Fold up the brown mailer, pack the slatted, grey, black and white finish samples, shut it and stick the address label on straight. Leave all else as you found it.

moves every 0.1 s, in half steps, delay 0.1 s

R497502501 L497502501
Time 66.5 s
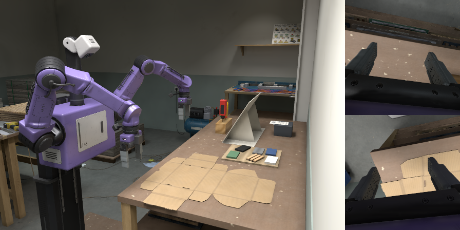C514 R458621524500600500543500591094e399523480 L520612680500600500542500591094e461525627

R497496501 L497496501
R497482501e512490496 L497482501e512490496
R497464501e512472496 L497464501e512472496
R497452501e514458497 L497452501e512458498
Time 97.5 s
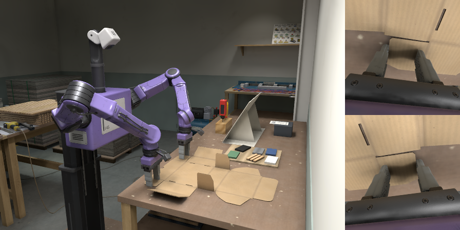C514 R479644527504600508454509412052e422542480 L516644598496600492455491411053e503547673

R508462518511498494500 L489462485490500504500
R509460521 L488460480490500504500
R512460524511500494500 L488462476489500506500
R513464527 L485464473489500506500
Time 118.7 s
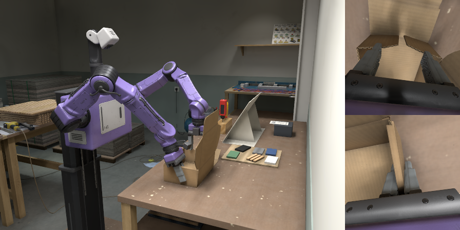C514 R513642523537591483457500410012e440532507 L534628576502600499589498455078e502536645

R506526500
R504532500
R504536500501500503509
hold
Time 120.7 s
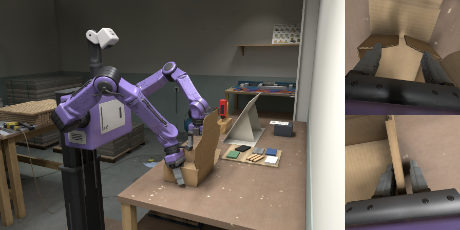C514 R512644522532593480458495409030e441533508 L534628576502600499589498455078e502537645

hold
R509500499500500494497
R507502498499500497500
R507504498499500497497
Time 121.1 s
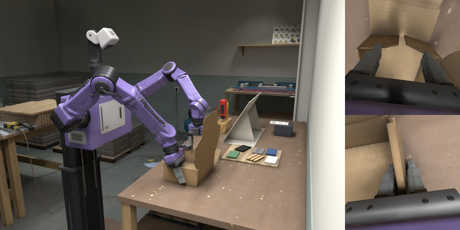C514 R512643523536592483458500409023e440532508 L534628576502600499589498455078e502537645

hold
R507504498500500500500
hold
hold
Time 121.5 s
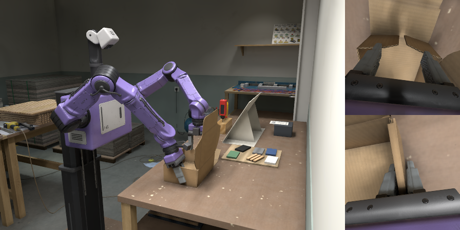C514 R513643523537591483458500409020e440532508 L534628576502600499589498455078e502536645

hold
R505516498
R505524498 L505520498500500504509
R505526498 L505500498
L506478500500502504460
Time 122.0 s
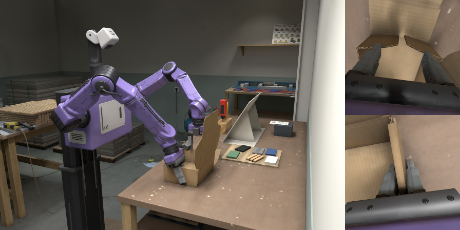C514 R513643523536592484458500409020e441533508 L534628576501600499589499455086e502537644

L512458513501516503460
L521448530500534500460
L536466557500564500500
L551490578498588499500e498504566
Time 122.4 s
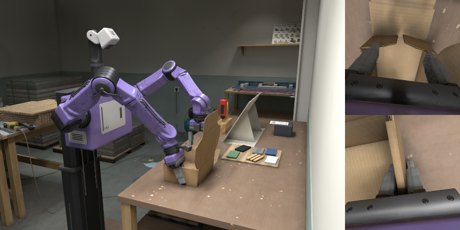C514 R512644524534593485459501409020e441533507 L536621579501600499583499444078e501534650

L558506594498604499460
L560512599498612499462
L560512599498614499500
R507518492 L562514600498614499500
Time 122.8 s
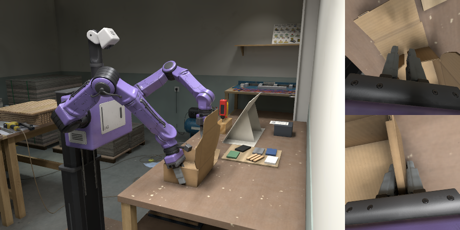C514 R512644524534593485459501409020e440533507 L545621596500600497535497406007e501538663

L562520600499614497500
L557532596499608497500
L542566568498580499500
L526596538499548502500
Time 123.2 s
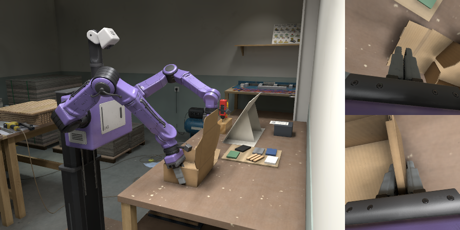C514 R512644524534593485459501409020e440533507 L555624613499600496471496405007e501544673

L513604511499522502500
L504588500
L501556496498502499500
hold
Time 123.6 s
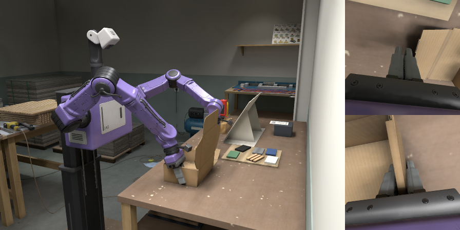C514 R512644524534593485459501409020e440533507 L557640616497600496457495410007e505551672

hold
hold
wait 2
L506504496
L509504495
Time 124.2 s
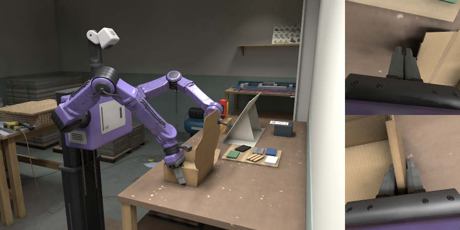C514 R512644524534593485459501409020e440533507 L556642616498600495457495410007e505551672

hold
hold
hold
R505518493
R503518493494502493510
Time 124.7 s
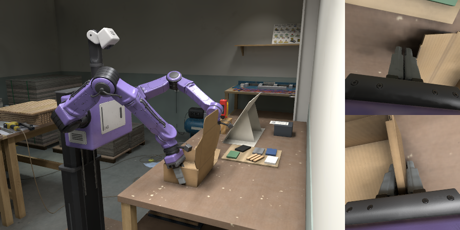C514 R512644524534593485459501409020e440533507 L557642615498600495457494410007e505551671

R502518490488502497500
R500520485481502499500
R497522480473502502500 L501502498
R498526478471502502500
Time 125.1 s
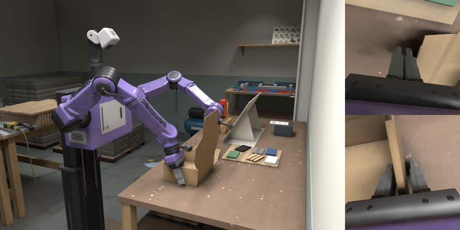C514 R512644523532593481458495409030e442533509 L557642615498600495457495410007e505551671

R498526482477502499500
R501526486
hold
R504526491493500491500
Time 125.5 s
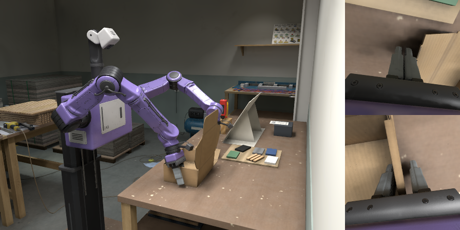C514 R511644521527592473458486410030e443533512 L557643615498600495457494410007e505551671

R508520497501498487500
R510512502508498484500
R511502504512498481500
R513494505512500481497
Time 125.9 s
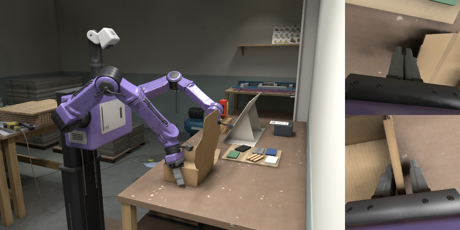C514 R511644522529593478458492410030e441533509 L557643615498600495457494410007e505552671

R509494504508502484496
hold
R504500500500500494497
hold
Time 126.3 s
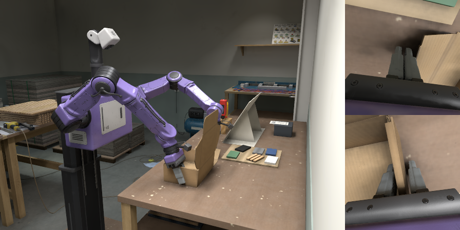C514 R512643523535592483457500410023e440533507 L557643615498600495457495410007e505551671

R503502499499500497497
hold
hold
R497506492491500501510
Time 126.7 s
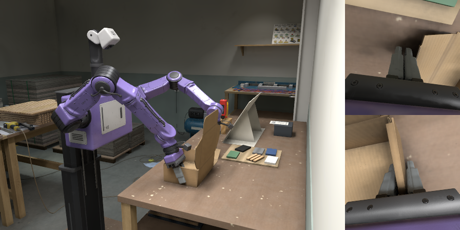C514 R513643523536592483457500409020e440532507 L557643615498600495457495410007e505551671

R493510486483500504500e514494536
R490516483477500508500
R490522483475500509500
R493524486481500505500
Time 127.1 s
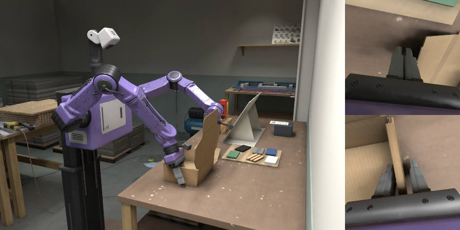C514 R512643522532592476458491410030e442532512 L557643615498600495457494410007e505551671

R496526490
hold
R499524491
hold
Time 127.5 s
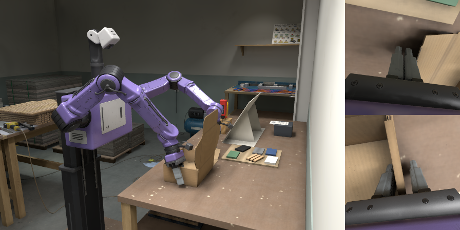C514 R511644521528592472458485410030e443533513 L557643615498600495457494410007e505551671

hold
R501514492496500490500
R503506493499498487504
R504498495501498486500
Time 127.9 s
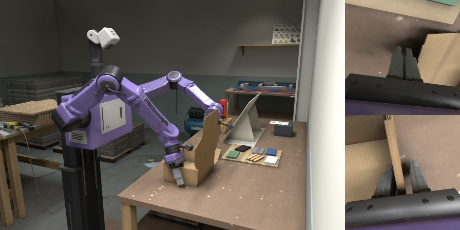C514 R511644521527592473458486410030e443533512 L557643615498600495457494410007e505551671

R506494500503500486532
R514492519
R520496536
R518498535
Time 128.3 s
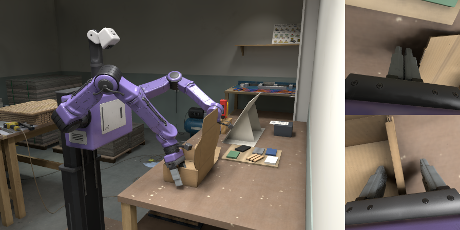C514 R512643522531592476457491410066e442532513 L557643615498600495457495410007e505551671

hold
hold
R500500500501500498500
R499500497
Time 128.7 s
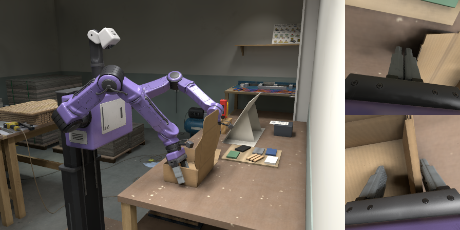C514 R514643526533591475457491410066e443532514 L557643615498600495457494410007e505551671

hold
hold
hold
hold
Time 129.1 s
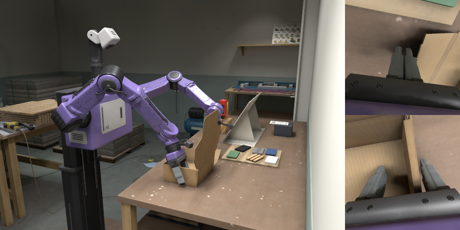C514 R514643526533591475457491410066e443532514 L557643615498600495457495410007e505551671

R498498499
R496498500
R493496502
hold
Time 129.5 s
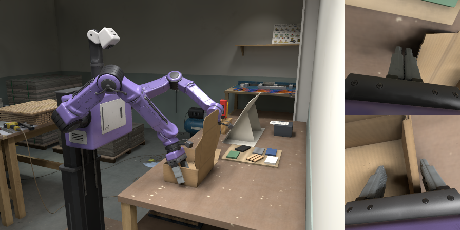C514 R513643526533591475457491410066e443532514 L557643615498600495457495410007e505551671

hold
hold
hold
R496500490497500501484
R491500479492500503466
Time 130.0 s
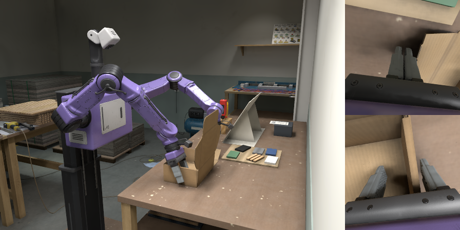C514 R513642526533591475457491410065e443531514 L557643615498600495457495410007e505551671

R489504474490502504500
R489508474490502504500
R492508482
hold
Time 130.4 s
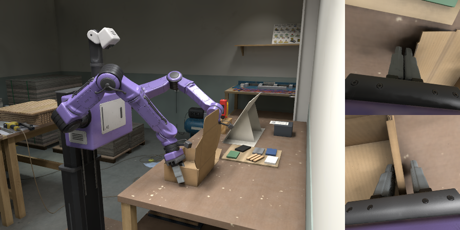C514 R511643522531590470457485411032e443531515 L557643615498600495457495410007e505551671

hold
hold
R499512497
R501520498498498499494e509508514
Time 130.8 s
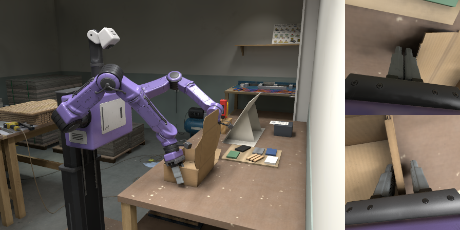C514 R511643521530590470457485411032e443531515 L557643615498600495457494410007e505551671

R501524498
R500528496498500499494
R501528496497500497500
R502528494495500496494
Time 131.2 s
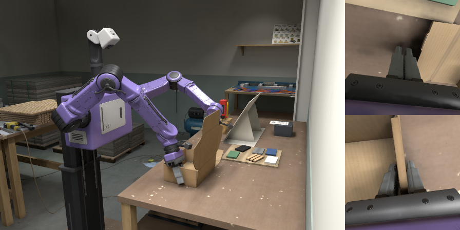C514 R511644522529591471457485411021e443532514 L557643615498600495457494410007e505552671

R502528494
hold
hold
R502528494493498497494
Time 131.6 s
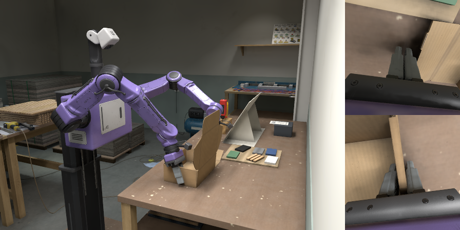C514 R511644522529592472456487411019e443532514 L557643615498600495457495410007e505552671

hold
R501528492490496498504
hold
hold
